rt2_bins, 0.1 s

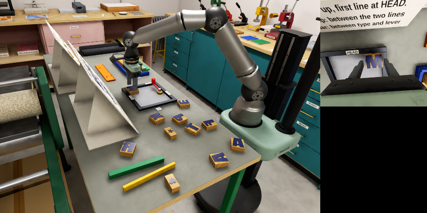R 508 -346 49, 0 0 -100, 0 -100 0, 60. Base. Camera 891 556 556, -44 -72 -54, -87 50 5

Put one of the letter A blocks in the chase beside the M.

0 126 142 136 128 128 134 116 128 128 128
